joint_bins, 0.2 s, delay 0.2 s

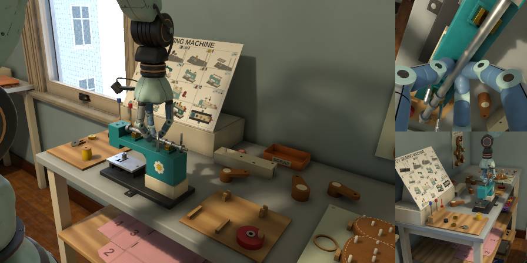R joints -9 15 118 -3 39 12, 394 63 141, 0 -1 -100, 100 -1 0, 5, tips 0 -16 147, 6 5 145, -5 5 146. Torso joints 271. Base. Camera -125 -429 435, 76 53 -37, 58 -81 5

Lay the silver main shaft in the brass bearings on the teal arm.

129 128 128 128 127 127 0 128 128 128 128 128 128 128 128 128 128 128 128 128
